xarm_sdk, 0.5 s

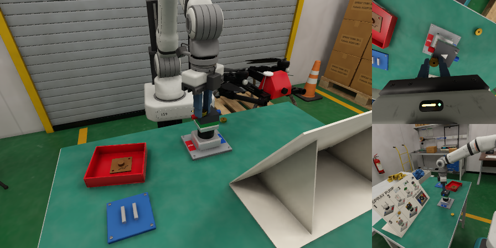R 559 50 142, 1 0 -100, -57 82 -1, 23. Camera 1066 -76 445, -82 13 -55, 17 99 -3
arm.set_servo_cartesian([559.4, 49.7, 142.1, -179.6, 0.1, -145.0])
arm.set_gripper_position(181)

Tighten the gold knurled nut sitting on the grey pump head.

arm.set_servo_cartesian([559.5, 49.7, 143.0, -180.3, 0.4, -209.1])
arm.set_gripper_position(121)
